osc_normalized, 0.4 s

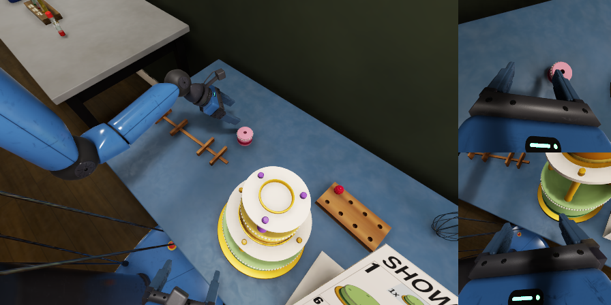R 227 -90 154, 42 57 -71, 81 -59 0, 94. L 521 330 84, 69 -16 -70, -23 -97 0, 77. Base. Camera 302 -142 669, 20 47 -86, 91 -42 -2

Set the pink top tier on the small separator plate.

[0.000, 0.000, 0.000, 0.000, 0.000, 0.000, -1.00, 0.038, -0.225, 0.179, 0.000, 0.000, 0.000, -0.65, 0.000, 0.000, 0.000]
